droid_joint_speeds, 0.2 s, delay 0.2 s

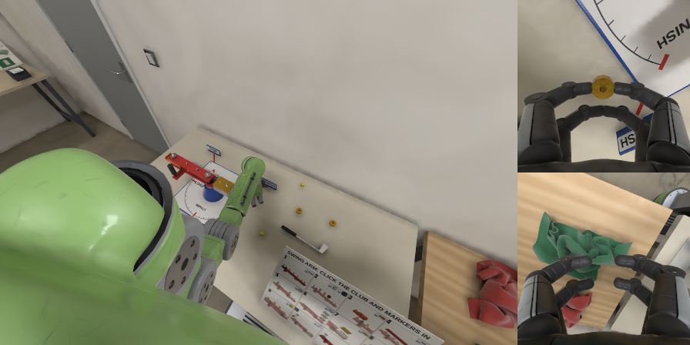R joints 72 -3 74 30 136 126 -45, 227 -645 195, 0 0 -100, -31 95 0, 28, tips 18 -22 130, 18 22 130, -18 22 130, -18 -22 130. L joints 14 -3 37 56 35 -109 -111, 491 295 37, 1 0 -100, 67 74 0, 22, tips 19 18 131, 18 -20 130, -18 -5 130, -18 5 129. Torso joints 828. Base. Camera 97 37 867, 52 31 -79, 51 -86 0

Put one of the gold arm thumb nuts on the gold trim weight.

[0.00, 0.00, 0.00, 0.00, 0.00, 0.00, 0.00, 0.77, 0.000, 0.000, 0.000, 0.000, 0.000, 0.000, 0.000, 0.000, 0.000, 0.000, 0.000, 0.000, 0.20, -0.21, 0.58, 0.08, 0.45, -0.73, 0.37, 0.94, 0.000, 0.000, 0.000, 0.000, 0.000, 0.000, 0.000, 0.000, 0.000, 0.000, 0.000, 0.000, 0.000, 0.000, 0.000, 0.00]
